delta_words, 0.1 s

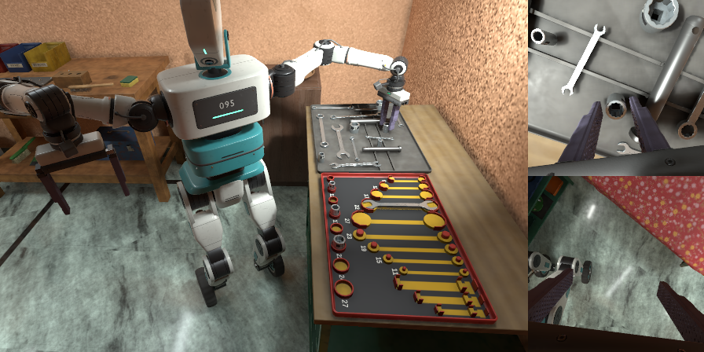R -444 529 596, 0 100 0, -90 0 -43, 128. L 498 748 1255, 0 100 0, -45 0 89, 42. Base. Camera 787, -3 63 78, 100 5 0

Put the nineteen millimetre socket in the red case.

L down 5 tipaway 0 B500500500
